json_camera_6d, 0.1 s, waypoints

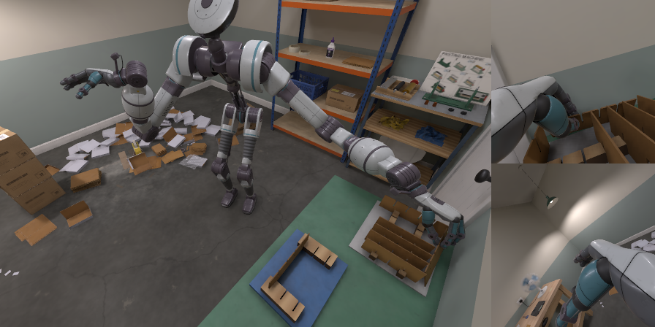R -693 -298 880, -64 67 -38, -76 -47 45, 119, tips 21 -14 152, 30 130 154, 6 130 155. L 678 271 759, 11 99 13, -63 -3 77, 0, tips 21 -47 152, 29 -65 154, 6 -67 154. Base. Camera 793, -3 -74 -67
{"right": {"position": [-0.693, -0.298, 0.880], "rotation": [-0.120, -0.577, -0.808, -0.756, -0.474, 0.451], "gripper": 0.119, "thumb": [0.021, -0.014, 0.152], "index": [0.030, 0.130, 0.154], "middle": [0.006, 0.130, 0.155]}, "left": {"position": [0.678, 0.271, 0.759], "rotation": [-0.765, 0.165, -0.622, -0.634, -0.028, 0.773], "gripper": 0.000, "thumb": [0.021, -0.047, 0.152], "index": [0.029, -0.065, 0.154], "middle": [0.006, -0.067, 0.154]}, "base": [0.000, 0.000, 0.000]}

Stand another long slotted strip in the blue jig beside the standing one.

{"right": {"position": [-0.693, -0.298, 0.880], "rotation": [-0.120, -0.577, -0.808, -0.756, -0.474, 0.451], "gripper": 0.119, "thumb": [0.021, -0.014, 0.152], "index": [0.030, 0.130, 0.154], "middle": [0.006, 0.130, 0.155]}, "left": {"position": [0.677, 0.259, 0.748], "rotation": [-0.765, 0.165, -0.622, -0.634, -0.028, 0.773], "gripper": 0.000, "thumb": [0.023, -0.061, 0.148], "index": [0.029, -0.055, 0.150], "middle": [0.006, -0.063, 0.152]}, "base": [0.000, 0.001, 0.000]}
